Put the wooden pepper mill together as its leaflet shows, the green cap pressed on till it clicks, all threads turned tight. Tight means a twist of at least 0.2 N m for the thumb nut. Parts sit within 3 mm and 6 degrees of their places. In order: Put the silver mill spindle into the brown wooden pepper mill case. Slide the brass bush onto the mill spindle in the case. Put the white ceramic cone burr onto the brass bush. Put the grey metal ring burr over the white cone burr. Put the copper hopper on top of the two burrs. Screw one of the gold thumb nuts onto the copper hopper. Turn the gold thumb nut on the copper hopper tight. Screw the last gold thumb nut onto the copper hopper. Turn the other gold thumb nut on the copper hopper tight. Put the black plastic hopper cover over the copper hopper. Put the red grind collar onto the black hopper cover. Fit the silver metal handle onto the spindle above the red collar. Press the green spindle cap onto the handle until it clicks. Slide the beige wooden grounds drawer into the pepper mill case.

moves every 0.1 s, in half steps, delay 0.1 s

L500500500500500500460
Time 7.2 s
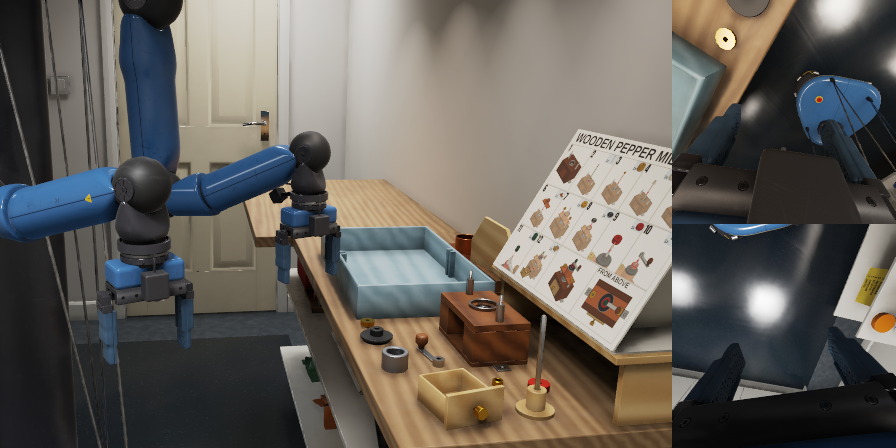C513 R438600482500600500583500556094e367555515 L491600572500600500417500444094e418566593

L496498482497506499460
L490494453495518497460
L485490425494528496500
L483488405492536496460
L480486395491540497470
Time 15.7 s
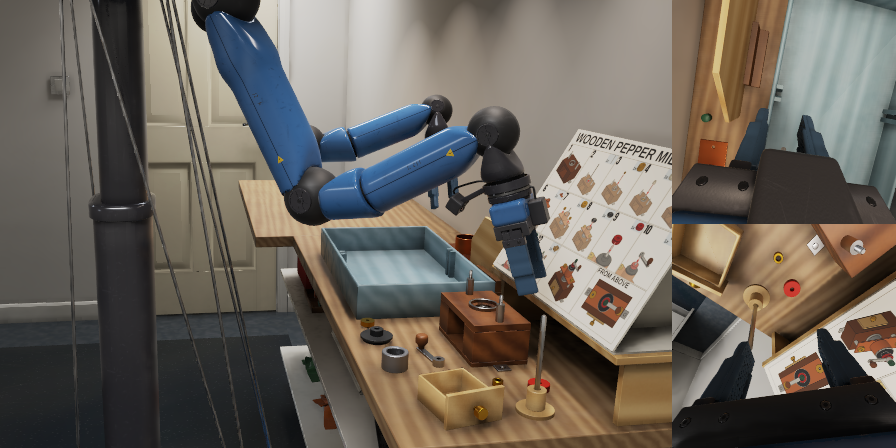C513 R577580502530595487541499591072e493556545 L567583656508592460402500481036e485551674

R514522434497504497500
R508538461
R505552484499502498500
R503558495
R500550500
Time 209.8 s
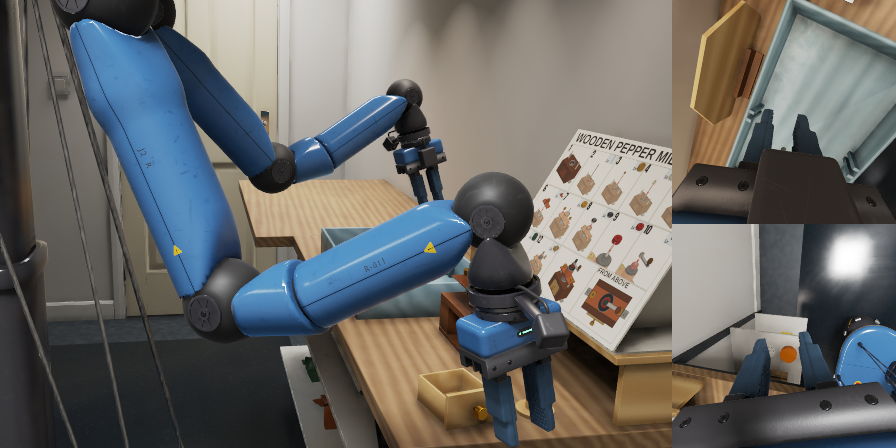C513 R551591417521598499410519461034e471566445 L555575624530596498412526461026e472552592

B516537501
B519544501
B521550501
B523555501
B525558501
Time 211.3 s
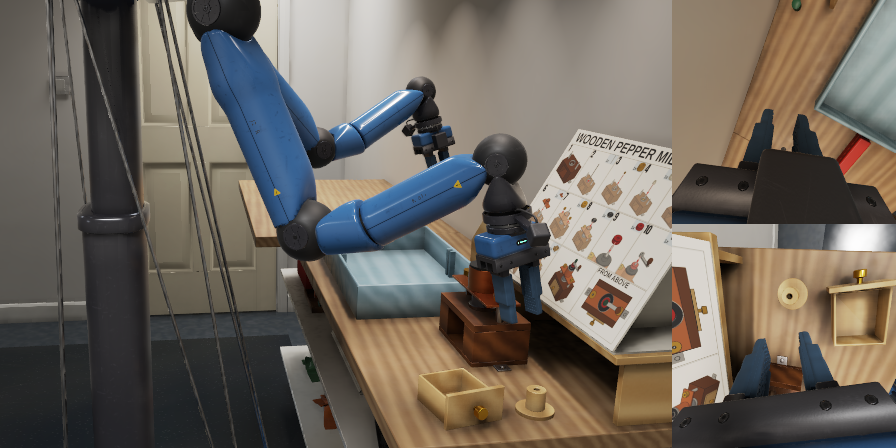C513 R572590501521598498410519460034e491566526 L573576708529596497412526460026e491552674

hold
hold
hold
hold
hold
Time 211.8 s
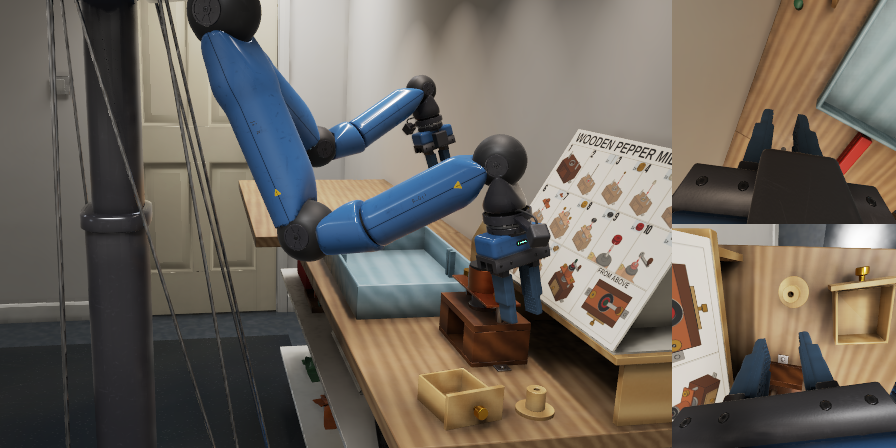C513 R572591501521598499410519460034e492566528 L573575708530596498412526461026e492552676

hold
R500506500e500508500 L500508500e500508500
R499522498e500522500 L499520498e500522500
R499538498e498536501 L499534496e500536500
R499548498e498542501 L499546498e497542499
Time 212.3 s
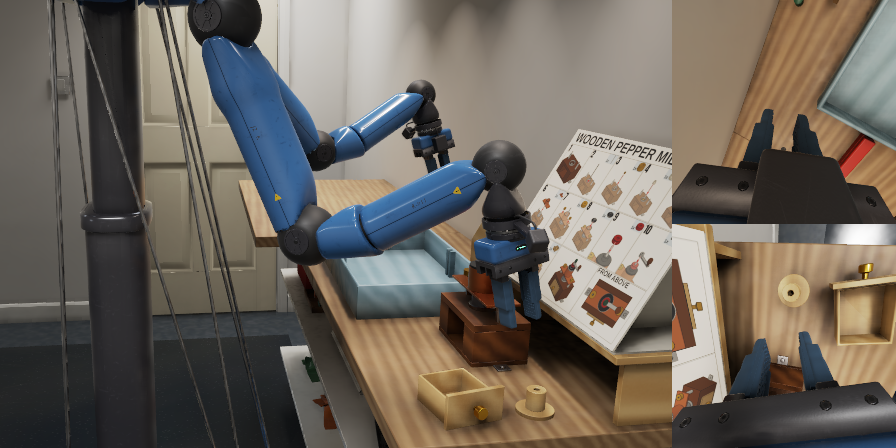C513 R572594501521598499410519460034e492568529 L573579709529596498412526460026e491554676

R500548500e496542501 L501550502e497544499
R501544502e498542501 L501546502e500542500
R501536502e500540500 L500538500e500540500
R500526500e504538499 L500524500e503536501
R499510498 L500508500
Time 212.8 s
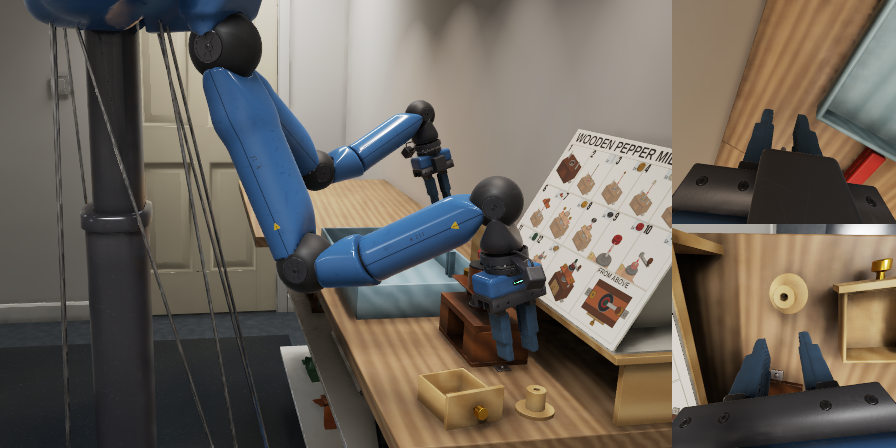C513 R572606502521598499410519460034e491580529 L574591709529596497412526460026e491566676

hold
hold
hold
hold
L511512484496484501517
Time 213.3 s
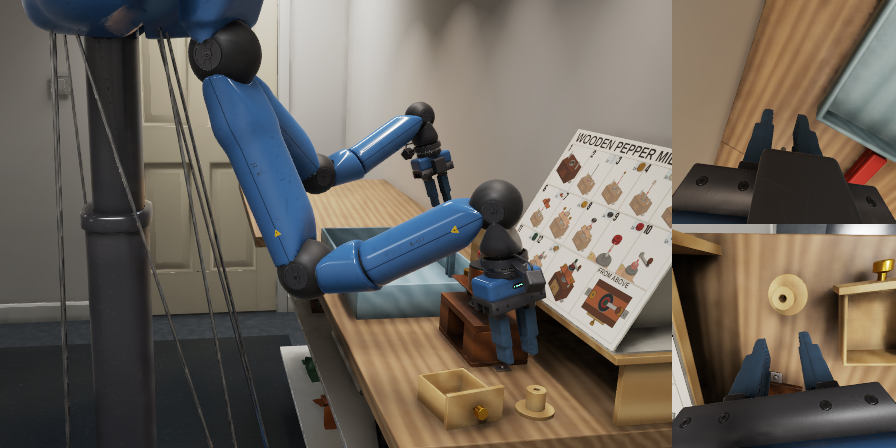C513 R572607501521598499410519460034e492582529 L574592709530596498412526460026e492568676

L526524466493468504500
L539532453489454506500
L547538444487446504500
L551540439486442503500
L553542438486440503500
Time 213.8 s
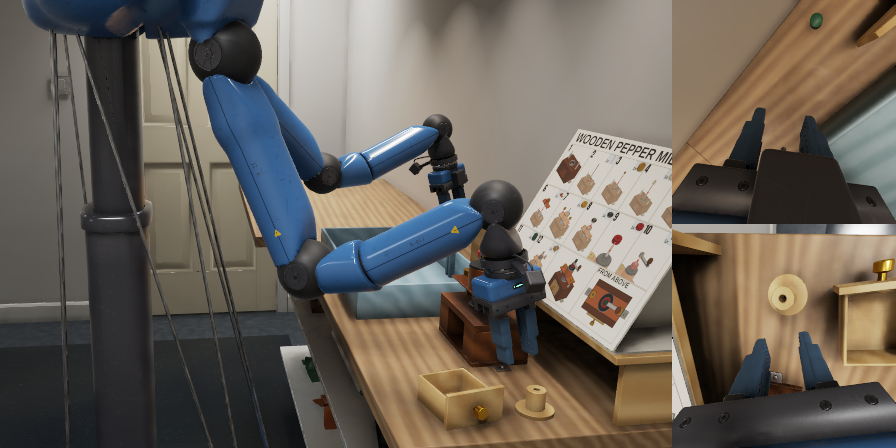C513 R572607501521598499410519460034e492582529 L583600697526597499433518428043e496567671

L553542438485438501500
L553542438484438497500
L554540440484440495500
L550538443485444494500
L543530452489452493500
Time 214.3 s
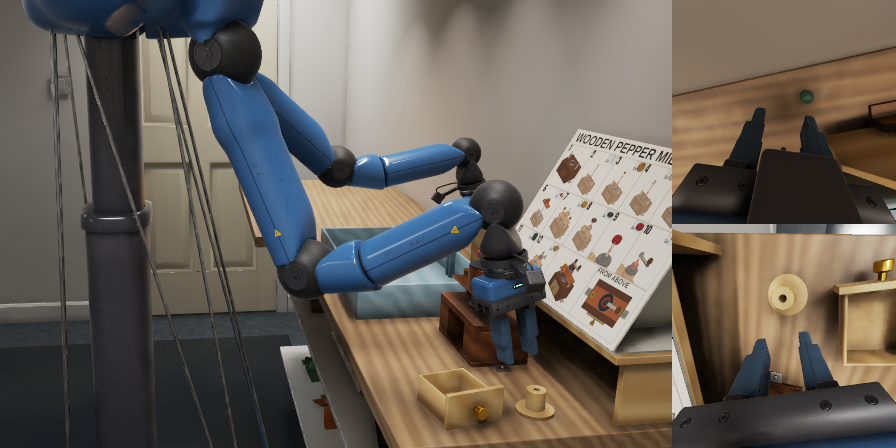C513 R572607501521598499410519460034e492582529 L598612680526596500484505401043e504561663

L532524464492464494500
L519512481494480496500
hold
hold
L498498501500500500500
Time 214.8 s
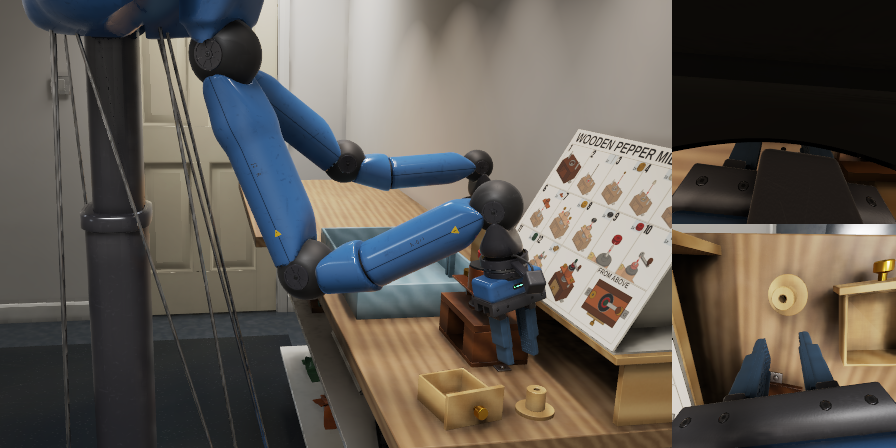C513 R572607501521598499410519460034e492582529 L604616674529596502507500400043e508558659

hold
L500502500500500500483
L500510500
L499518503
L499522503
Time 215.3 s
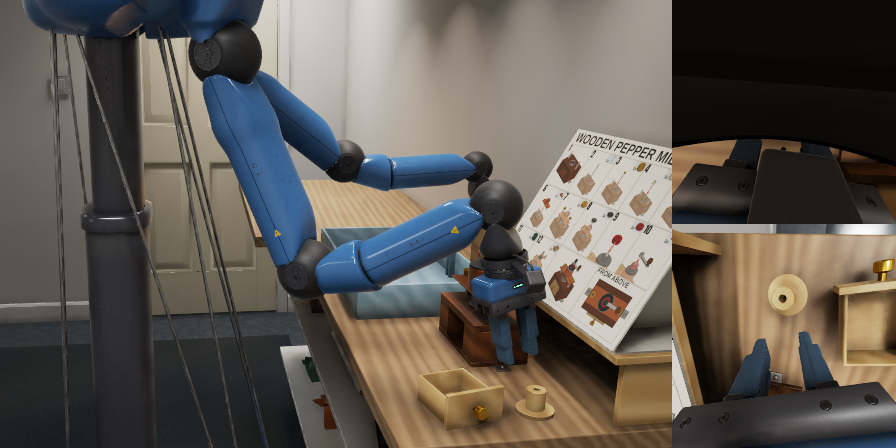C513 R572607501521598499410519460034e492582529 L604618674529596502507500400043e508558659

L499520503
L501512502
hold
hold
L497500499500500500466
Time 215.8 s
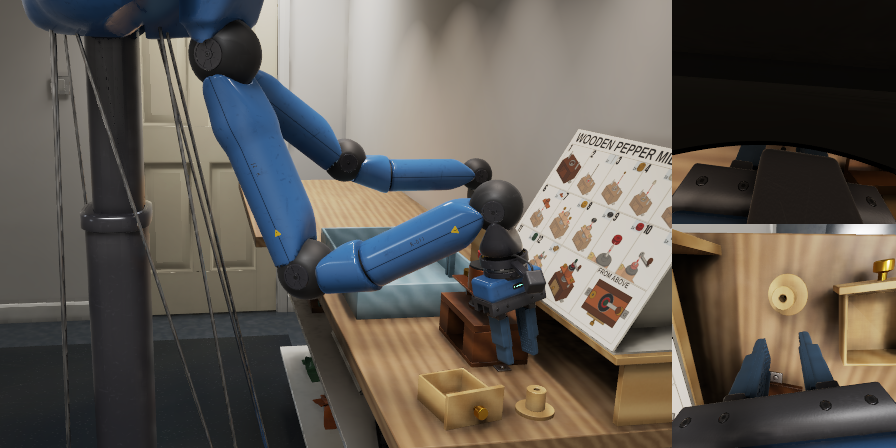C513 R572607501521598499410519460034e492582529 L604622674529596502507500400027e508557660

hold
hold
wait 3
L499474498
L499448492
L496426474
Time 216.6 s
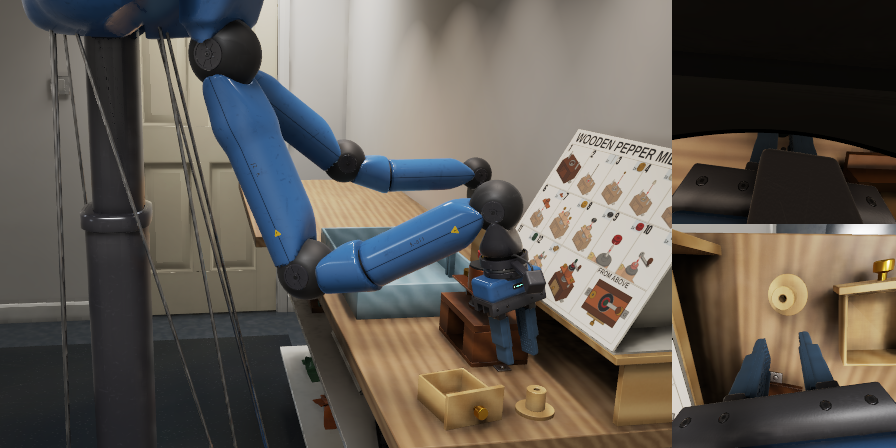C513 R572607501521598499410519460034e492582529 L604619674529596502507500400017e508558660

L490414457
L486406446
L485402437
L481404430501504502500
L477410425501508502500
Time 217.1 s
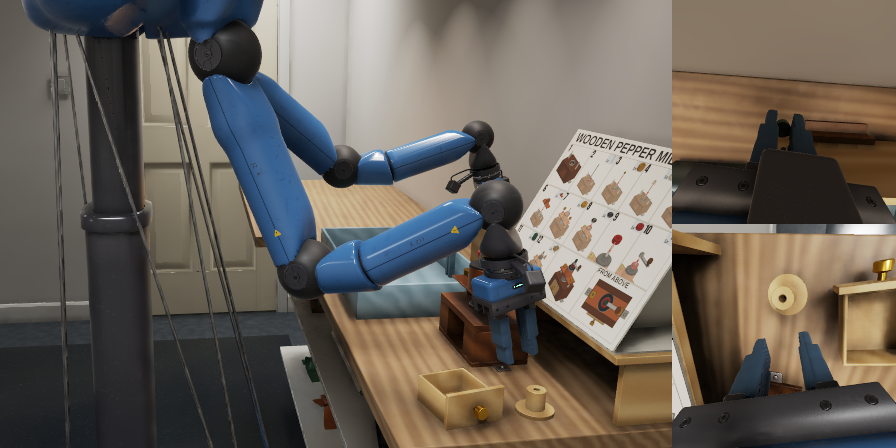C513 R572607501521598499410519460034e492582529 L601596662530595502507500400017e507560654

L471422419500512500500
L462436413500518500500
L461458414501520502500
L464482417499518503500
L468514416499514503500
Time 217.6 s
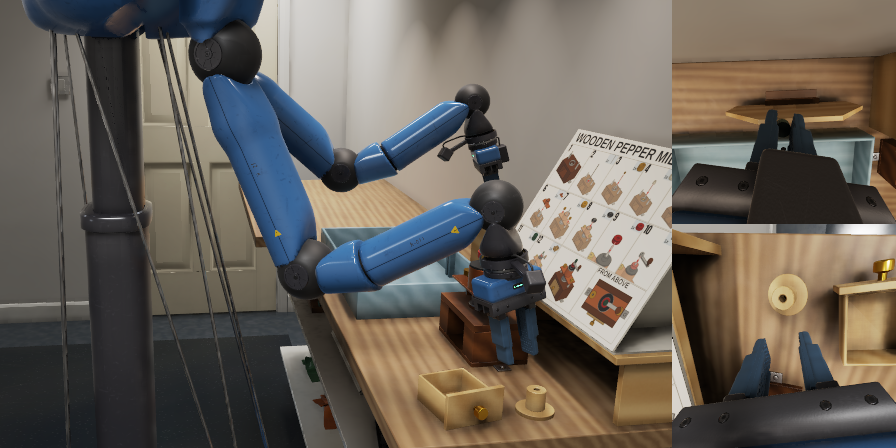C513 R572607501521598499410519460034e492582529 L592576640530595499494501400017e506561644

L469538413500514500500
L468554410500514500500
L466560406500512500500
L467560408500512500500
L469556413498512501500
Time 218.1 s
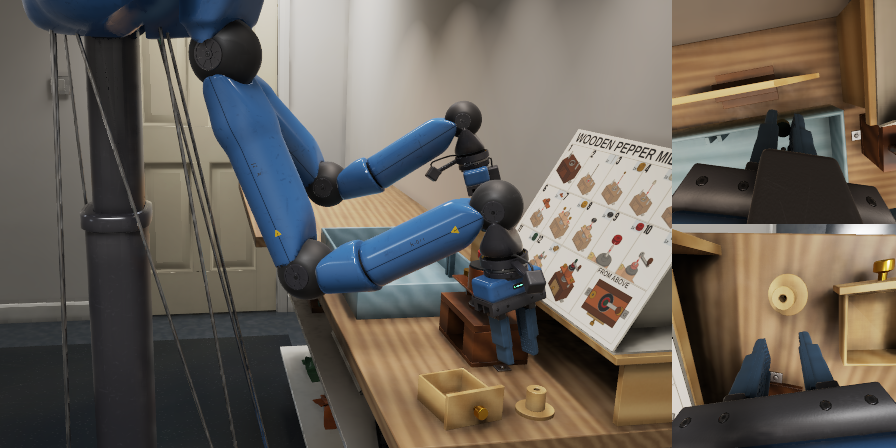C513 R572607501521598499410519460034e492582529 L583587615528596495481501402017e497568634

L474546429498510501500
L480534448499508498500
L489518472
hold
hold
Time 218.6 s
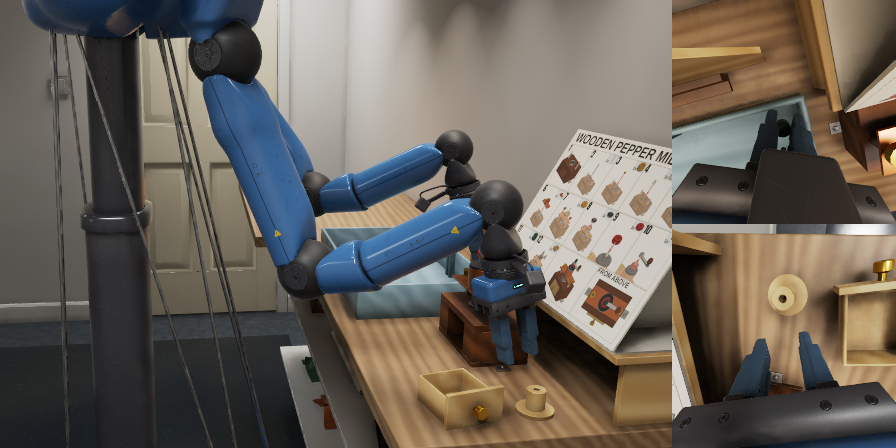C513 R572607501521598499410519460034e492582529 L577598598529596493473501404017e491572629

hold
hold
hold
R500492500 L500492500
R498478501e500482500 L500480500e502480499
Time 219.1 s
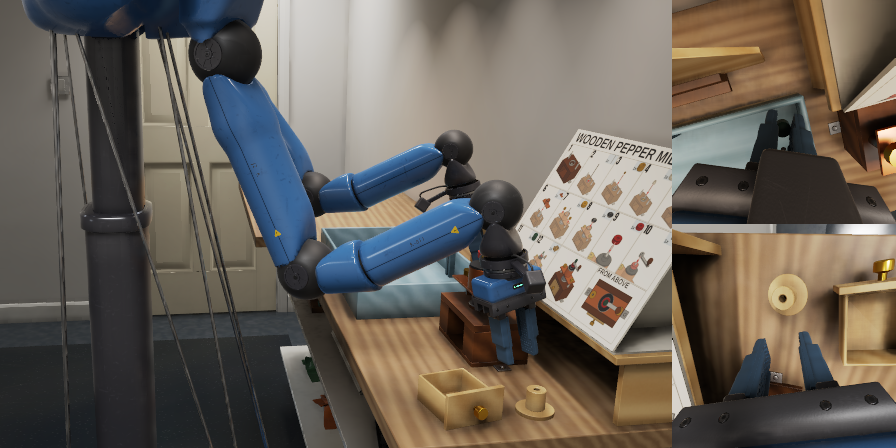C513 R572607501521598499410519460034e492582529 L577598598528596493473500404017e491571629

R500464500e498464501 L500466500e500462500
R500456500e500456500 L498454501e502454499
R498448501e504456499 L498446501e504456499
R498450501e502458499 L498450501e504456499
R500456500e502458499 L500456500e502458499
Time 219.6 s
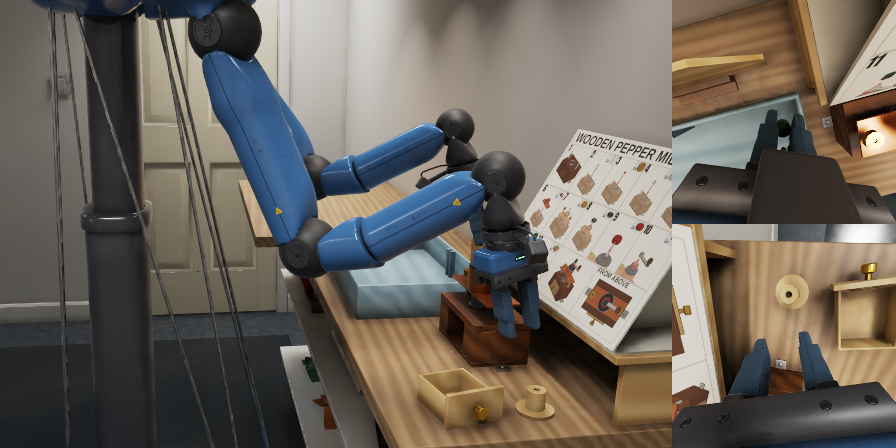C513 R572595501521598499410519460034e492573528 L577586598529595493473500404017e491562629

R500460500e500460500 L500460500e502460499
R500460500e500460500 L500462500e500460500
R500458500e500460500 L498460501e500458500
R500458500e500458500 L497458499e500458500
R498460501e500458500 L499458498e502458499
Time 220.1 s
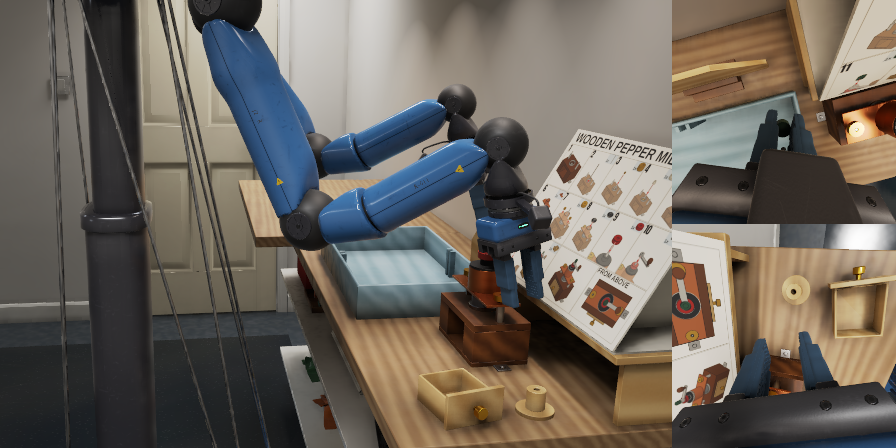C513 R572584501521598499410519460034e492562528 L577575598528596493473500404017e491551629

R498460501e498460501 L500460500e502458499
R500464500e498460501 L500464500e501460502
R500474500e496464501 L500474500e497464503
R500488500e496480501 Le498480501
L498498501
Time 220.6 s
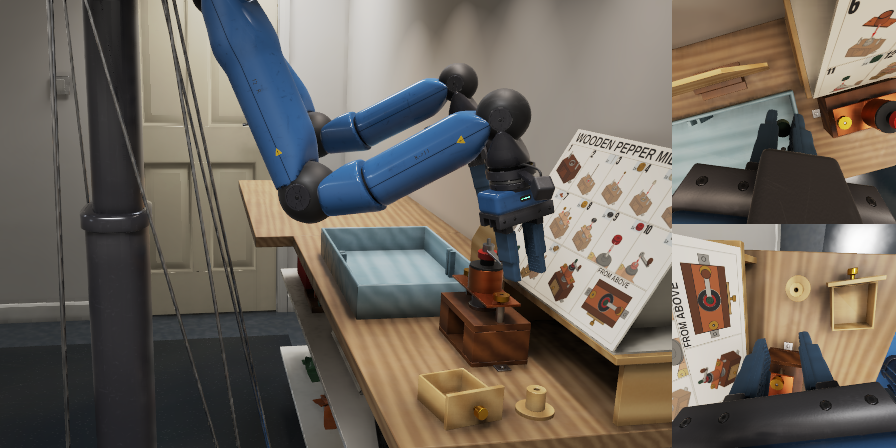C513 R572575501521598499410519460034e492551528 L577566598528596493473500404017e491540629

hold
hold
hold
L497498473500506500500
L494500443498512501500
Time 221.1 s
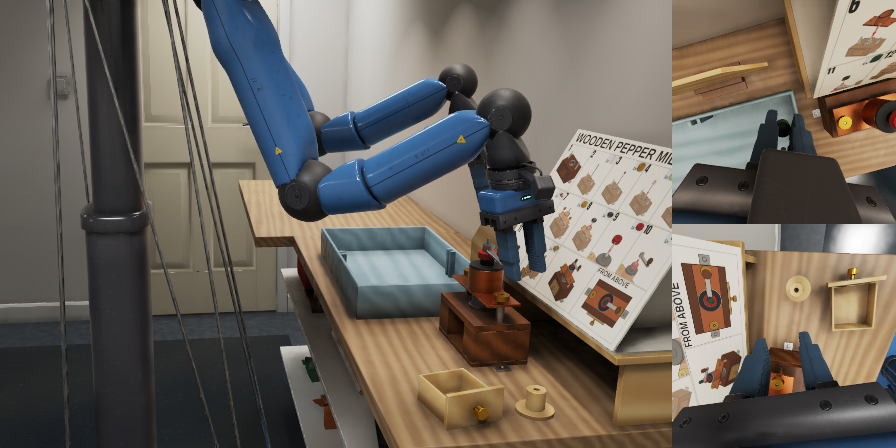C513 R572575501521598499410519460034e492550529 L577566598528596492473500404017e491539629

L490504419500516500500
L486506403500518500500
L485504393498522501500
L486504391498522501500
L488506394498522501500
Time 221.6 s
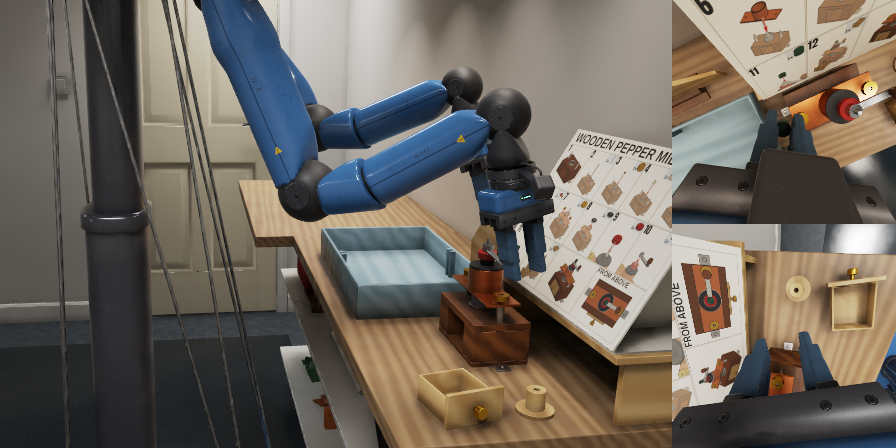C513 R572575501521598499410519460034e492550529 L574567572526596487456500410017e492535619

L488504401498520501500
L489502417500516500500
L490502438500512500500
L494502468497508499500
hold
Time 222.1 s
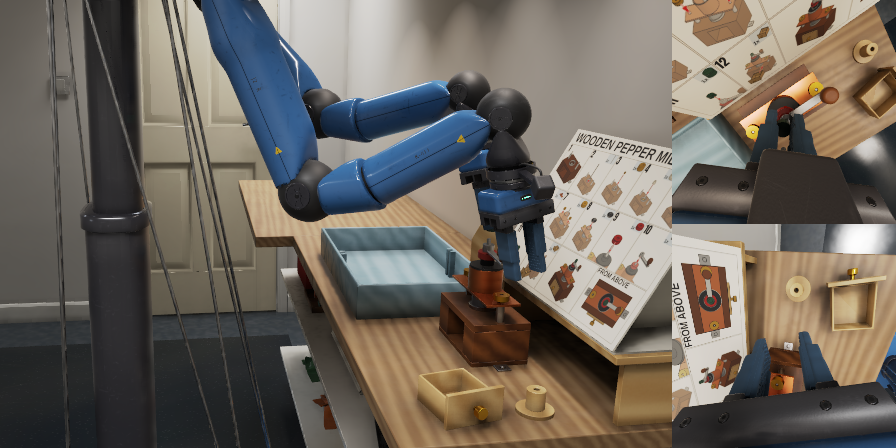C513 R572575501521598499410519460034e492550529 L571569550523596483443499418017e494527607

L501498502500500500500
L501498502
hold
hold
L497504499
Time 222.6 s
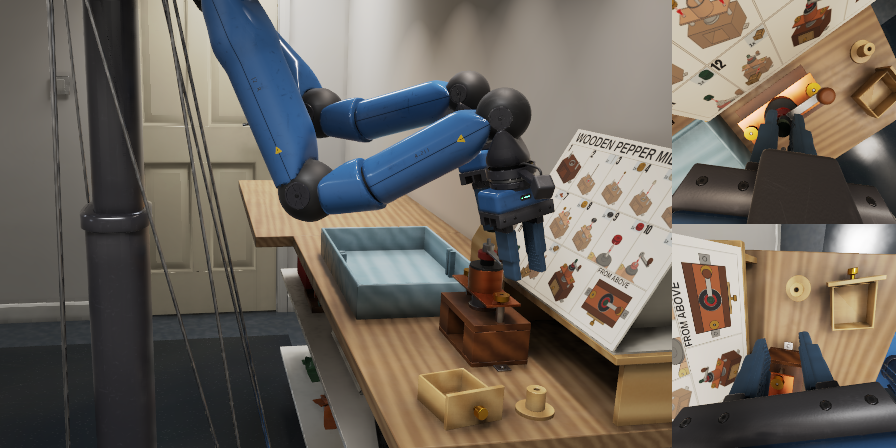C513 R572575501521598499410519460034e492550529 L571569550523596483443499418017e494526607

L495508497499500498500
L495510497
L498508501
L500508500
L500510500
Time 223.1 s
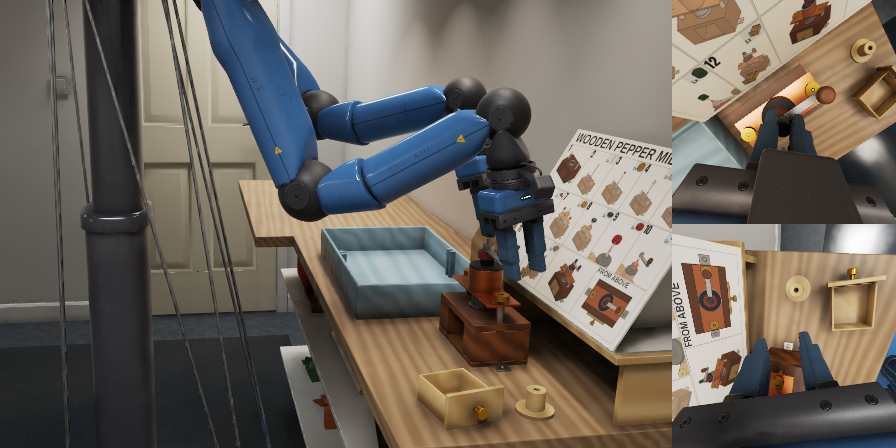C513 R572575501521598499410519460034e492550528 L570571549524595483443500418017e493528607

L498510501
L497510505
L497510505
L499510503
L498510501
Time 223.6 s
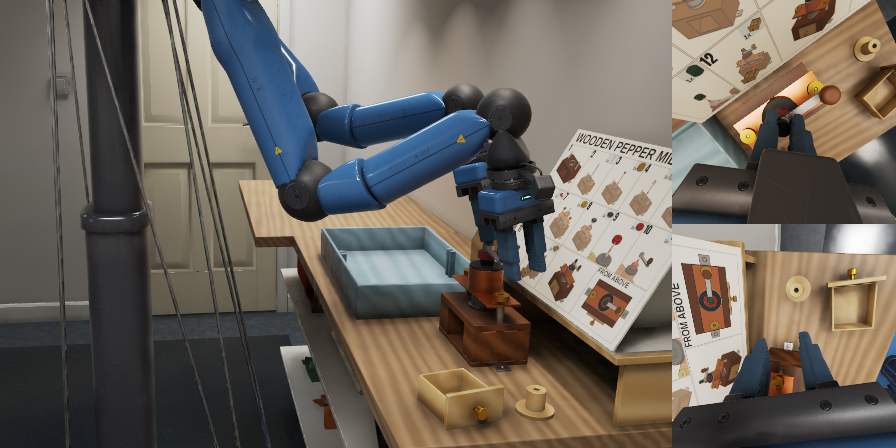C513 R572575501521598499410519460034e492550528 L570574550524595482443500418017e493529608

L498514501
L499516503
hold
hold
L499510503
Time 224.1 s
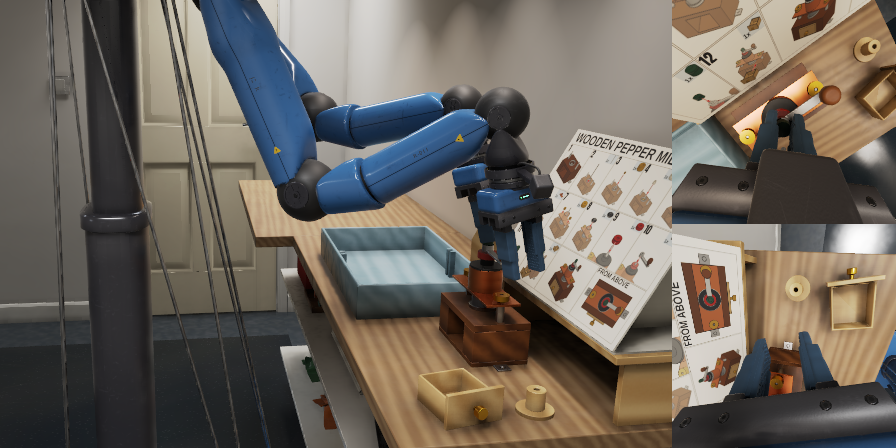C513 R572574501521598499410519460034e492550529 L570574550525595482443499418017e493529608

R501504497500500500532 L499508503501500502511
R491516486501500504500
R482532470503500509500 L500506500
R472548455504500511500 L498496501
R467558446504500513500 L499480498
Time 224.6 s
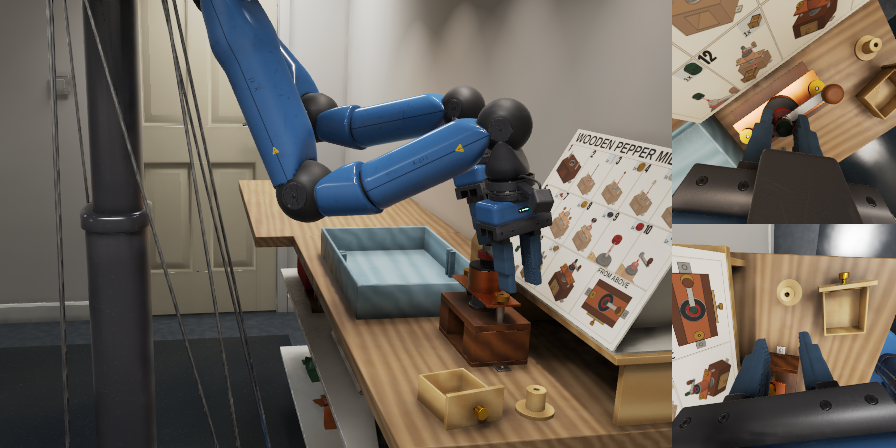C513 R569580497517599500410515460041e491550527 L570575550524595482443499418028e493529608

R463566439505500515500 L499474498
R462566437506500517500 L500474500
R461564441506500517500 L500484500
R465558446504500513500
R470548455504500511500
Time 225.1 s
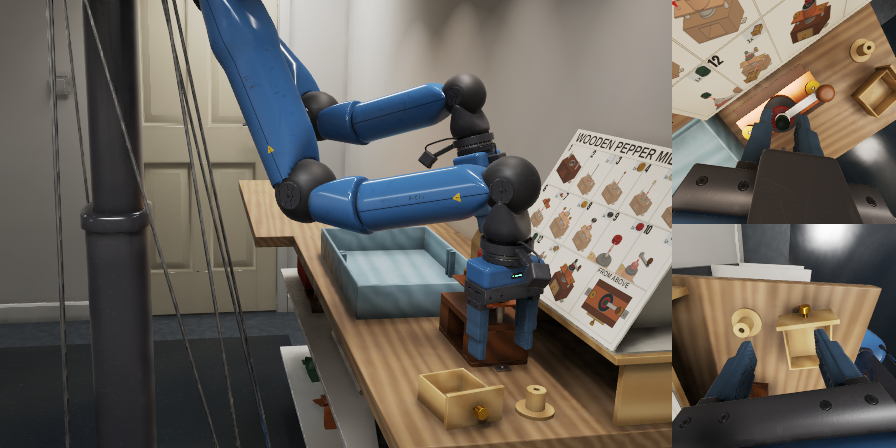C513 R559598480502600506408504460066e491549521 L570570550524595482443499418028e493528608

R478536465503500508500
R487518481501500504500
R496504495
hold
hold
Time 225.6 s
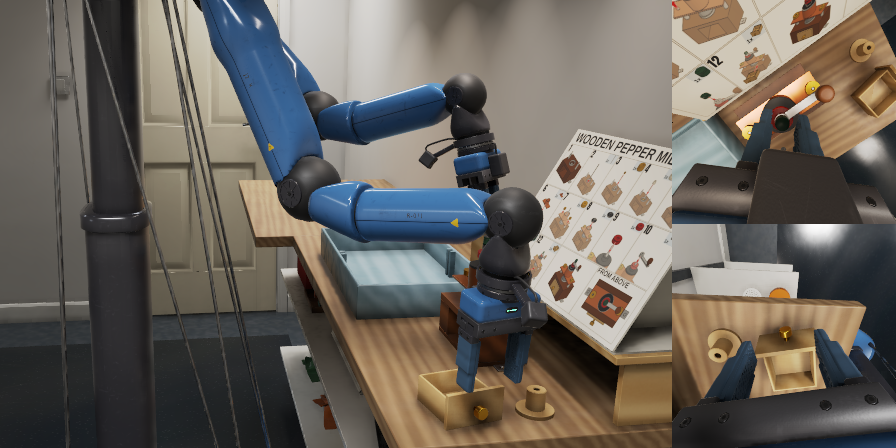C513 R555605474497600509408500460066e492547516 L570570550524595482443499418028e493528607

R499518503498502501468
R497536503498506501500
R497542503
R498542501
R498542501
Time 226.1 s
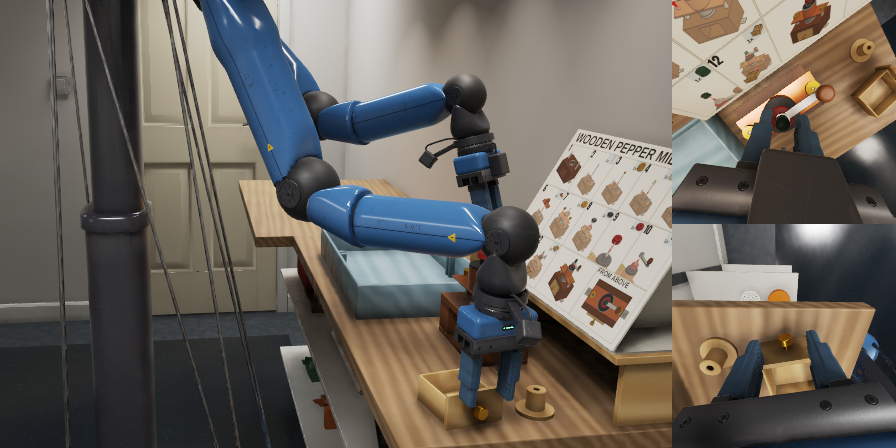C513 R554612475496600508407500463042e492548517 L570570550524595482443499418028e493528607

R498538501
R500522500
hold
hold
R500498500500500500466
hold
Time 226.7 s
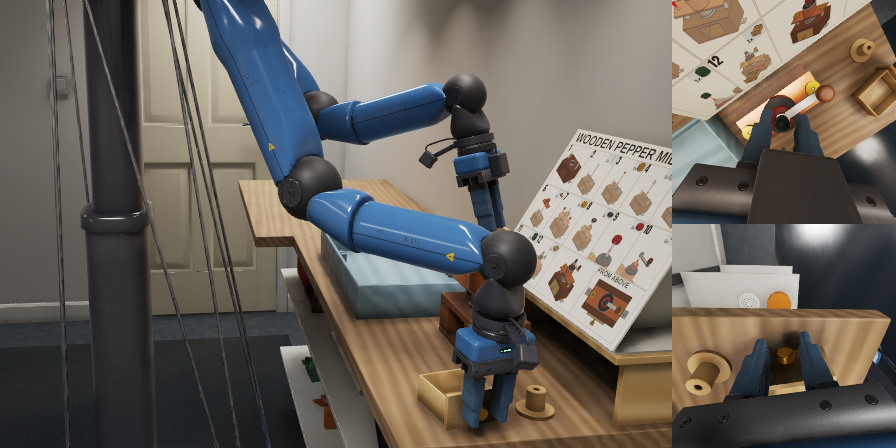C513 R554619475497600508407500463034e492547516 L570570550524595482443499418028e493528607

hold
hold
hold
hold
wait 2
R495478504
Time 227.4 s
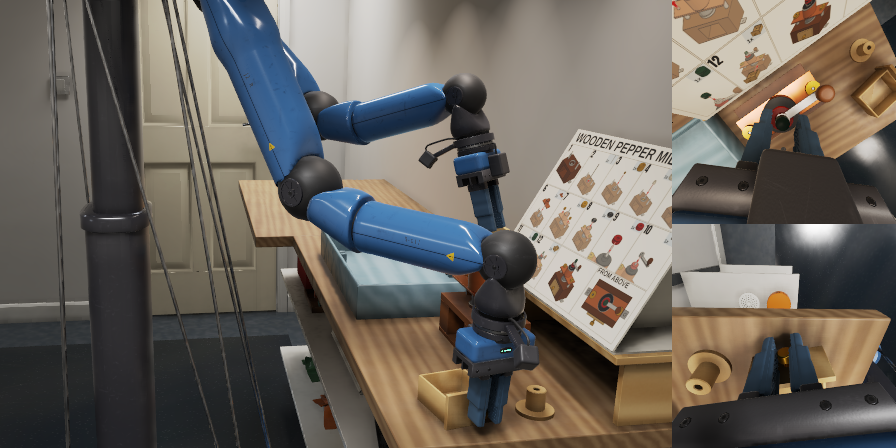C513 R554619475496600508407500463017e493547516 L570570550524595482443499418028e493528607

R492460509500502500500
R487462517500510500500
R477472527500522500500
R457472548502540499500
R439470569503556501500
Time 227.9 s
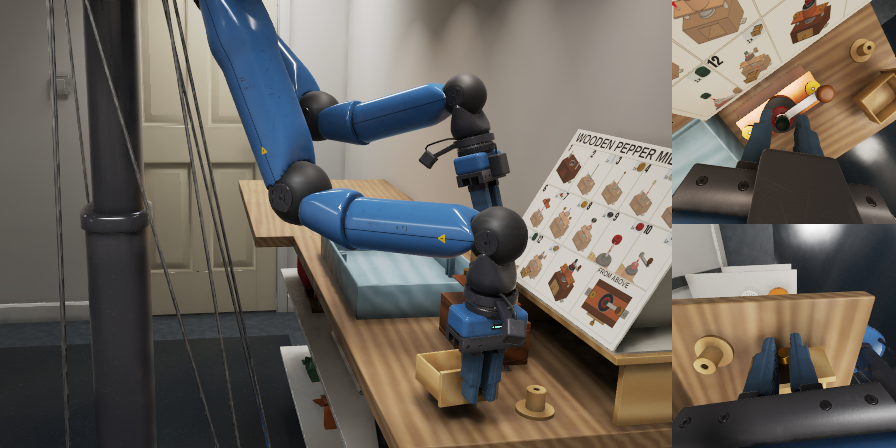C513 R551611478498600507404500471017e488550520 L570570550524595482443499418028e493528607

R430470580501562502500
R429470585501564502500
R438476586502566499500
R449484587502566499500
R458494590503566501500
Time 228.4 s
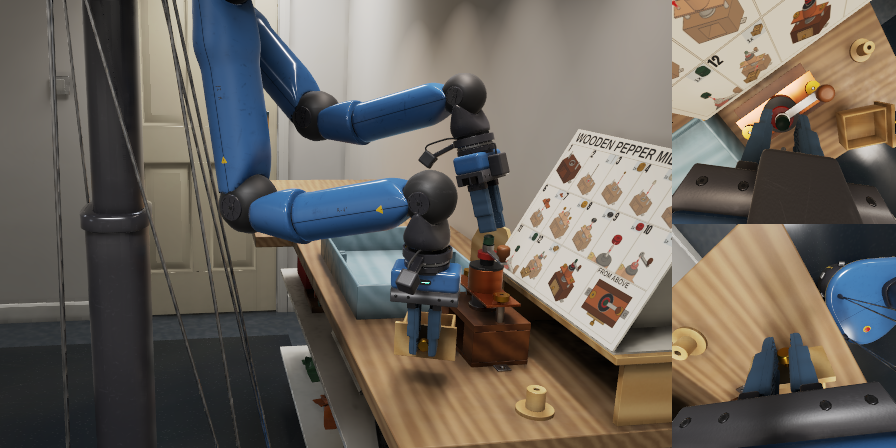C513 R534603499503600507404501529017e465558537 L570570550524595482443499418028e493528607

R469500595503568501500
R480508597502566499500
R488514597502566499500
R493514587502564499500
R494514571502558499500
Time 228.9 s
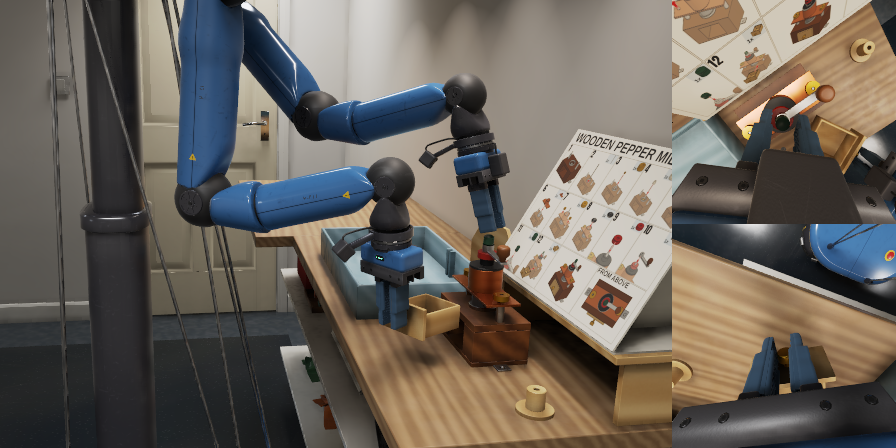C513 R526604525507600504441501581017e446557545 L570570550524595482443499418028e493528607

R497520554504540499500
R499528540504522499500
R500538525502510499500
R500542513
R499526504
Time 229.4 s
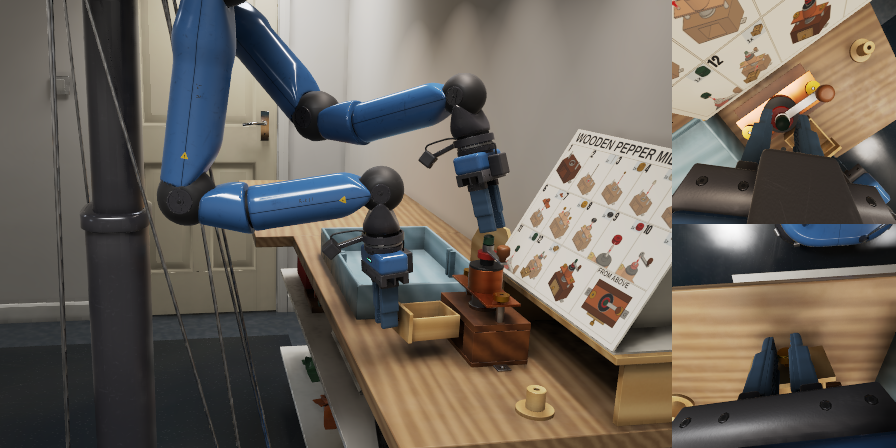C513 R525611539508600503470500596017e441556543 L570570550524595482443499418028e493528607

R498508501
hold
hold
hold
R505498503
